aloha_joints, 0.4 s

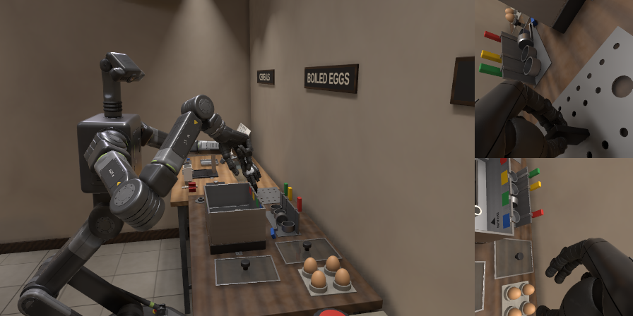R joints 58 65 -18 124 77 -93 -12, 432 -317 1092, 31 -29 -91, 68 74 -1, 37, tips 15 21 124, 24 73 126, 7 73 125, -10 40 66, -21 39 60. L joints 56 46 -50 64 99 -64 -94, 590 315 811, 37 1 -93, -4 100 0, 5, tips 15 -35 124, 25 -55 126, 7 -56 125, -10 -40 62, -21 -39 57. Torso joints 268. Base. Camera 289 -1274 1368, 13 96 -24, 99 -14 -2
[0.985, 0.807, -0.874, 1.120, 1.730, -1.125, -1.648, 0.06, 0.015, -0.035, 0.124, 0.025, -0.055, 0.126, 0.007, -0.056, 0.125, -0.010, -0.040, 0.062, -0.021, -0.039, 0.057, 1.018, 1.132, -0.319, 2.157, 1.338, -1.616, -0.207, 0.38, 0.015, 0.021, 0.124, 0.024, 0.073, 0.126, 0.007, 0.073, 0.125, -0.010, 0.040, 0.066, -0.021, 0.039, 0.060, 0.268, 0.000, 0.000, 0.000]

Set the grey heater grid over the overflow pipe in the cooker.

[1.079, 0.917, -0.899, 1.388, 1.664, -1.124, -1.287, 0.00, 0.016, -0.049, 0.120, 0.023, -0.047, 0.123, 0.006, -0.050, 0.123, -0.010, -0.040, 0.058, -0.021, -0.040, 0.053, 1.015, 1.134, -0.317, 2.159, 1.339, -1.614, -0.206, 0.38, 0.015, 0.021, 0.124, 0.024, 0.072, 0.126, 0.007, 0.073, 0.125, -0.010, 0.040, 0.067, -0.021, 0.039, 0.059, 0.269, 0.000, 0.000, 0.000]
